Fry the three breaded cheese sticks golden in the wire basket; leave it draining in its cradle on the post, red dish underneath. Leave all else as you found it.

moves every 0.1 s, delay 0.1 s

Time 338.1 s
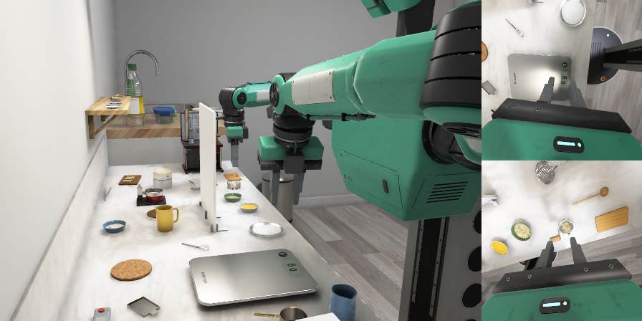C513 R494577573502600500486501599034e563521634 L520563436497597525599501510030e551498334

R500499498498465505500
R500498498497465505500
R500498498497466505500e510503500
R501499498496466505500
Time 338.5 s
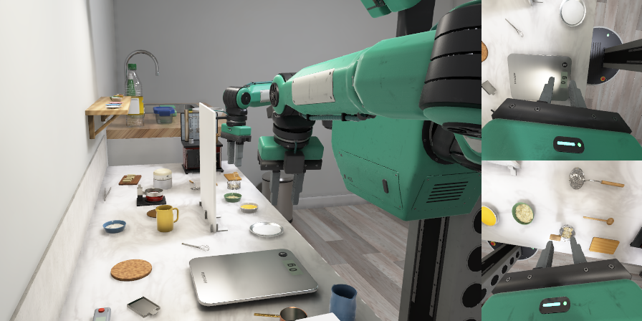C513 R494577572496600496439501579034e567520634 L520563436497597525599501510030e551498334

R500499498496465505500
R501499498495465504500
R501499498495465503500
R502499498495466502500e500505500
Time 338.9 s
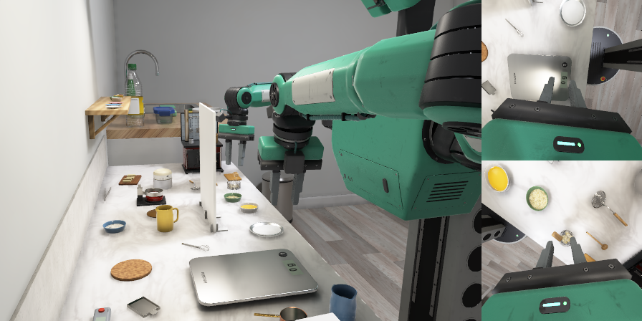C513 R494577572494599486408500539034e572521634 L520563436497597525599501510030e550498334

R503499498495466501500
R502498498495468501500
R502498498495472501500
R502499498496479500500
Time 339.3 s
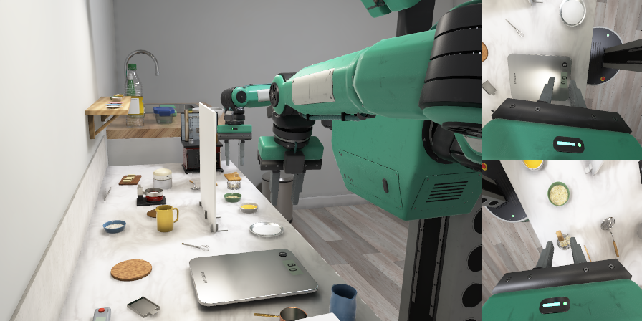C513 R494577571502597477400500492034e571522634 L520563436497597525599501510030e550498334

R503499499498486500500
R502499499499493500500
hold
hold
